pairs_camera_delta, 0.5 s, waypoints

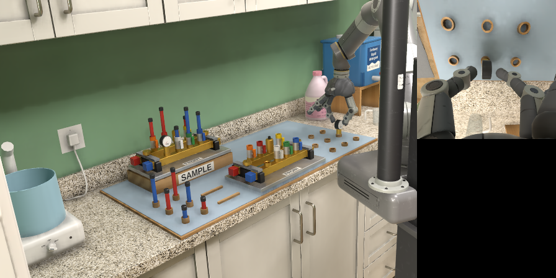R 535 -83 1809, 5 94 35, -65 -23 72, 35, tips 0 -30 176, 30 125 157, 0 28 178, -30 124 157. Camera 1502, -9 -95 -31

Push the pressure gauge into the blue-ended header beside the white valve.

position x=+1 y=+10 z=+4 rotation rx=+0.3 ry=+0.0 rz=+0.0 thumb thumb_x=+0 thumb_y=+0 thumb_z=+0 index index_x=+0 index_y=+0 index_z=+1 middle middle_x=+0 middle_y=+0 middle_z=+0 ring ring_x=+0 ring_y=+0 ring_z=+1
